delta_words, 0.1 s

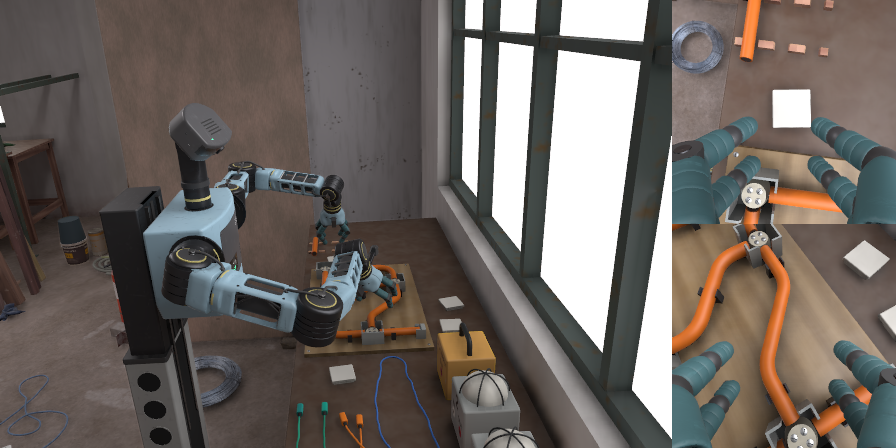R 68 726 1352, 28 81 51, 87 0 -49, 80, tips 19 -48 131, 19 48 131, -19 47 131, -19 -47 131. L -55 712 1770, -5 92 39, 99 0 12, 42, tips 19 29 131, 19 -29 131, -19 -28 131, -19 29 131. Base. Camera 832, -2 35 94, 100 6 0

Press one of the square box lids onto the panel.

R left 25 near 58 ccw 10 open 1t500500500i500500500m500501500r500499500 L right 5 up 1 away 39 tipnear 1 ccw 1 open 1t500500500i500500500m500500500r500500500 B500500500
